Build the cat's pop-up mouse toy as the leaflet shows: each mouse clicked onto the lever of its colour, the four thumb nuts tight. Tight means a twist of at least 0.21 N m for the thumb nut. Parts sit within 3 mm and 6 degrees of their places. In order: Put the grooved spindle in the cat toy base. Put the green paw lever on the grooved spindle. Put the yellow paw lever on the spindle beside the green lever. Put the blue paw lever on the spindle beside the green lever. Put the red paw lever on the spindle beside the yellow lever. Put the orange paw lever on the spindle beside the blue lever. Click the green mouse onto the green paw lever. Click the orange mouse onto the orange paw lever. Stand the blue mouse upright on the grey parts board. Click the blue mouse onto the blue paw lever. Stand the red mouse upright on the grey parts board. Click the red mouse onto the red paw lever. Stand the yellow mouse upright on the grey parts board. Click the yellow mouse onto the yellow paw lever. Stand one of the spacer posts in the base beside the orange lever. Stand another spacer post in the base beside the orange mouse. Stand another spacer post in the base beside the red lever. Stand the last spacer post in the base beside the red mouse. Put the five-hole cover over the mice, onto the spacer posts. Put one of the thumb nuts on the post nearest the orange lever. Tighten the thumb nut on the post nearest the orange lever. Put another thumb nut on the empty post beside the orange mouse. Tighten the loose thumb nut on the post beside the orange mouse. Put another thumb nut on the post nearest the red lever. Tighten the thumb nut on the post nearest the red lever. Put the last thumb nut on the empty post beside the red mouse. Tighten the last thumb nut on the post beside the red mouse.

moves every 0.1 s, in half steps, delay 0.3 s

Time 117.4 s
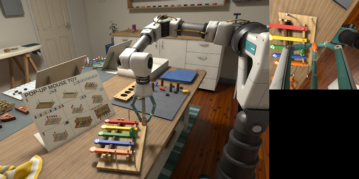C526 R504627417501600499581499441018t500485697i514509698m488508698e536529497

R449520393498560502500t500527490i463476480m536478480
R467536430498540502500t500532487i458474476m541475476
R484534464t500536484i454472471m545473472
Rt500529488i462476478m537477479
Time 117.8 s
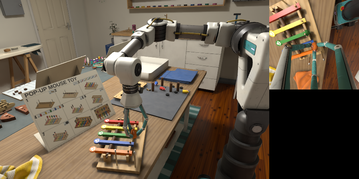C526 R492625394500600499547499412019t500484698i515509698m487508699e526531474

R498506496t500525490i465478481m534479482
hold
hold
hold
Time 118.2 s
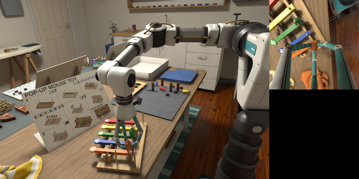C526 R487630385500600499531499405019t500485698i515509698m488508699e524535464

R502502500498500500500
R500506502494498498500
R500508504494498498500
R500510502494498498500
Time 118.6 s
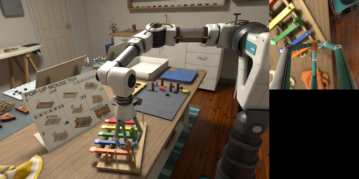C526 R487631385499600498531498405019t500484698i515509698m487508699e524535465

R502510500
R502512498
R502512498
R502512498
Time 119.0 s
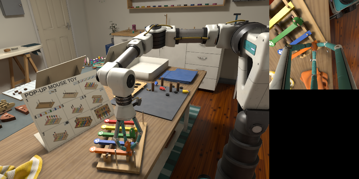C526 R487632386500600495532495405019t500484698i515509698m487508699e525537467

R502510498
hold
hold
hold
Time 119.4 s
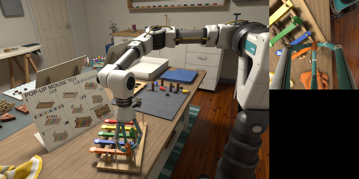C526 R487635386500600494532495406019t500484698i515509698m487508699e525538467

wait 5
R502508498
R502514498
R502522498t500527490i463475479m537478480
R502526498t500531488i459473476m541475476
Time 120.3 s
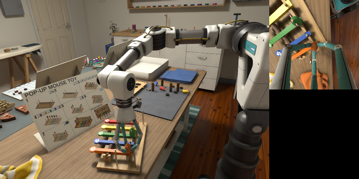C526 R487635386500600494532495406019t500484698i515509698m487508699e525539467

R502526498t500535485i455471472m545473472
Rt500539482i453472471m547472470e498508494
hold
Rt500529488i463478481m536479481
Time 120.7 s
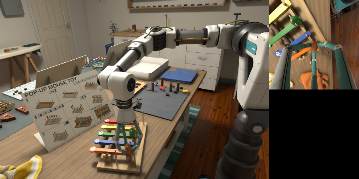C526 R487636385500600494532494405018t500484698i514508698m488508698e524540467

R502502500t500510497i490489496m512491496
R502494500t500499501i504497501m498498501
R502494500t500498500m498499500
R502494500t500498500i504498500m498500500
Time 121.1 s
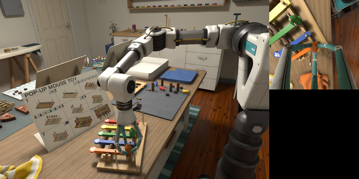C526 R487638385500600494532494405017t500485697i511512697m489509698e524540466

Rt500498500i503500500m498500500
Rt500495500i505502500m494502500
Rt500494501i505502501m493503501
Rm494503501
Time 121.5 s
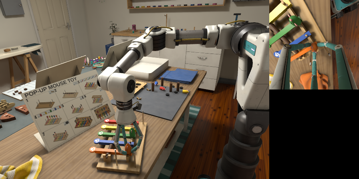C526 R487637386501600494532495406023t500481698i516510698m486509699e524539466

Rt500498501
R502494498i501501500
R502474498i501501500m499500500
R502446500t500499500
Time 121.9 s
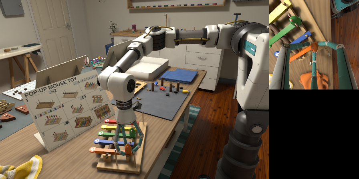C526 R487637386500600494532494406036t500475699i521512699m479512699e524539467

R504408508502502500500
R508384524502504500500t500497500i503501500m497502500
R519390558502510500500t500496500i504502500m496503500
R527414594504518498500
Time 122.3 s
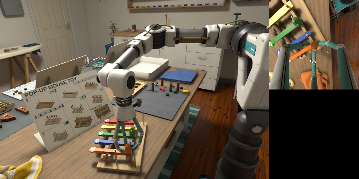C526 R487632386500600494532495405038t500474699i522513699m478513700e525537467

R536452624504522498500m498501500
R540484639506526498500
R542504645506526498500
R544512645506528496500
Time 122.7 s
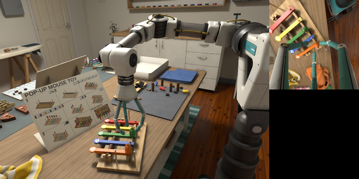C526 R490615396500600496526496403047t500470699i526515699m474515700e527526476

R544514645506528496500e570494613
R542514645506526498500
R542514645506526498500
R544514645506526498500
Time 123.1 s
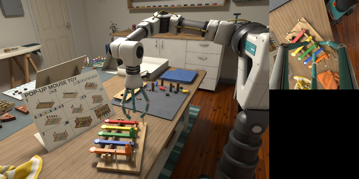C526 R497616421500600498511498401047t500470699i526515699m474515700e536524496

R544514645506528498500
R544514645508528500500
R542514645508528500500e599506583
R542514645508526500500e603506575
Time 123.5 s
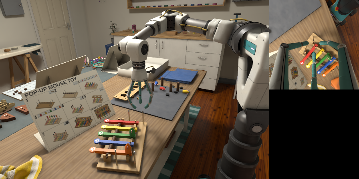C526 R504619449501600501494501400047t500470699i526515699m474515700e554524518

R542514645506526500500e609510571
R544514645506526500500e609516563
R544514645506526500500e611520556
R544512645508526500500e607520547
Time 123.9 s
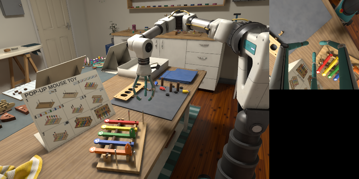C526 R510621471501600504480504402047t500470699i526515699m474515700e566524528

R542514645508528500500e605522541
R542512645506528500500e603522537
R542514645506528502500e598522531
R544514645506526502500e594520523
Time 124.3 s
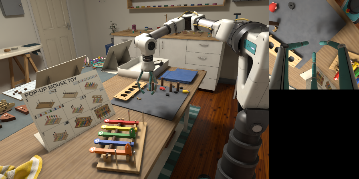C526 R517624496502600507465507406047t500470699i526515699m474515700e584527538

R542514647508526502500
R544514645508526502500
R544514647508528502500
R544512645508528502500
